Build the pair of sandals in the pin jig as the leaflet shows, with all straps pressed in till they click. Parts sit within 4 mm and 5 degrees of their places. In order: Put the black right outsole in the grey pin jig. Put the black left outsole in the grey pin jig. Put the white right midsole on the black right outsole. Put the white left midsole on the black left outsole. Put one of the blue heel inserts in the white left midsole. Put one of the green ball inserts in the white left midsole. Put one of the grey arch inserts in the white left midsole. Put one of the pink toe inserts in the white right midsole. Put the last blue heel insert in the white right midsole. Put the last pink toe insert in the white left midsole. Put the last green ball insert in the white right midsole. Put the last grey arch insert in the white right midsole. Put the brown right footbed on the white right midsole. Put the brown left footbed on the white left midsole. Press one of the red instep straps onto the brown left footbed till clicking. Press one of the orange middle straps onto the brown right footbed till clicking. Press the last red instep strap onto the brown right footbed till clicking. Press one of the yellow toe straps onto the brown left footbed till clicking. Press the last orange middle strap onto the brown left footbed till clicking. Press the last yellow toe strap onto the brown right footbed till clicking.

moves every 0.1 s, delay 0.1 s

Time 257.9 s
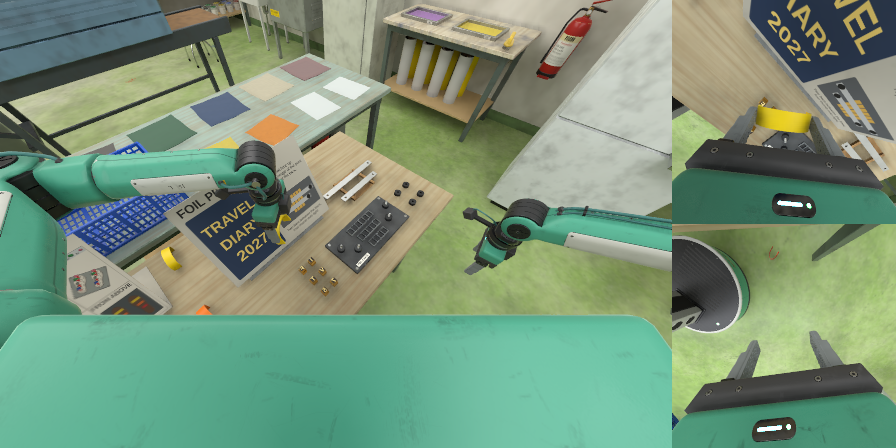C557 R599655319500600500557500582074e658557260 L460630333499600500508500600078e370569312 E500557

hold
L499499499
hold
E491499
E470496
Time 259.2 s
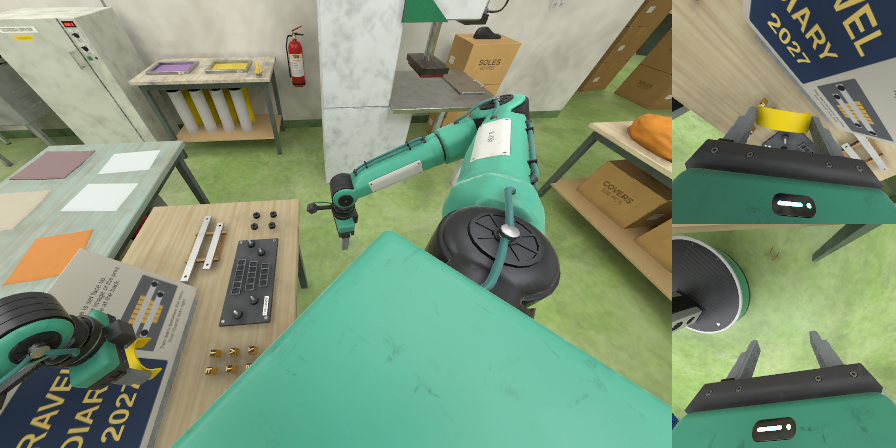C550 R493657364500600500470500595074e575559375 L396632262500600499426500568078e359571177 E448550

E384485
E415489
E449493
hold
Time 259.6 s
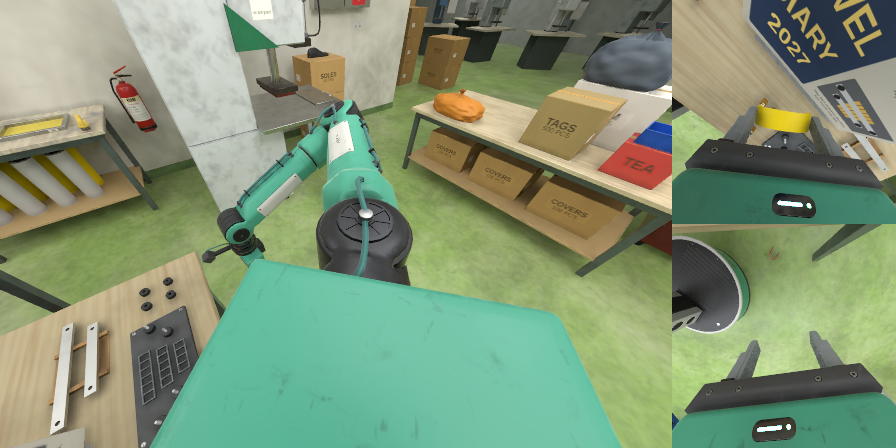C547 R432658345500600500429500570074e500561393 L394633210500600499403500526078e400573118 E420546

hold
hold
hold
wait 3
B496498505
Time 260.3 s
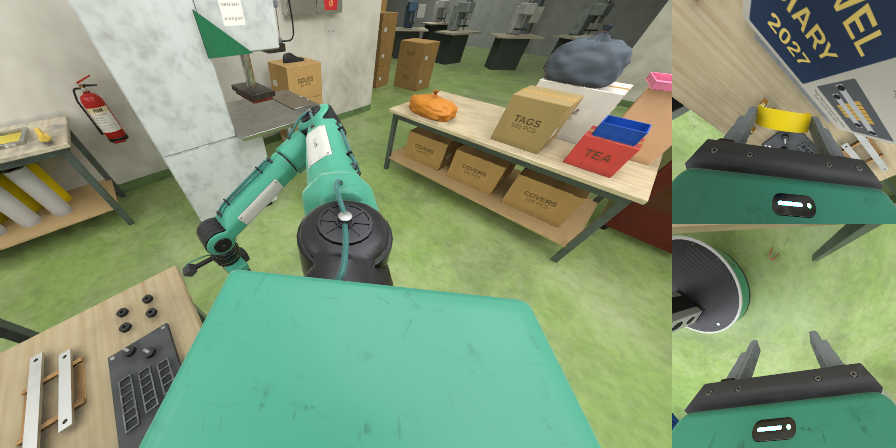C546 R426658341500600500425500566074e491561393 L395633205500600499402500520078e406573113 E417546

B490493514
B482488524
B475483533
B468478542
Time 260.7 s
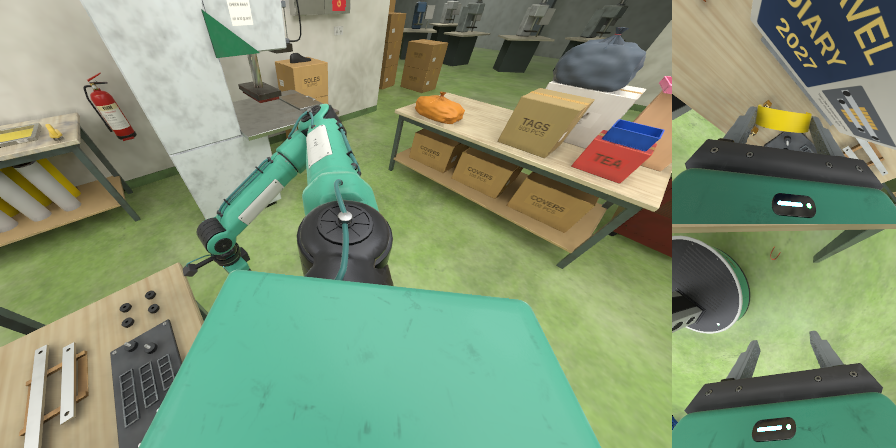C546 R427658341500600500425500566074e493561393 L396634205501600499402501520078e407573113 E417546

B463473550
B457468558
B453465565
B448462571
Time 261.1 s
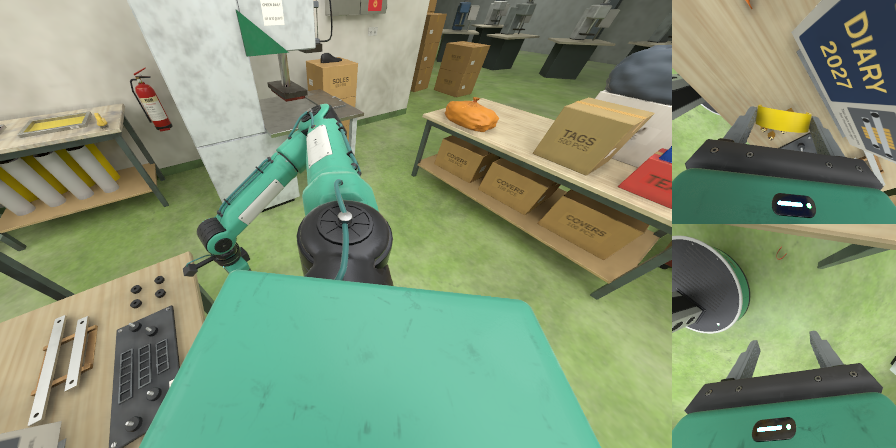C546 R426658341500600500425500566074e492561393 L395633205500600499402500520078e407573113 E417546

B446460575
R501499500 B444458577
B443457579
B441455581
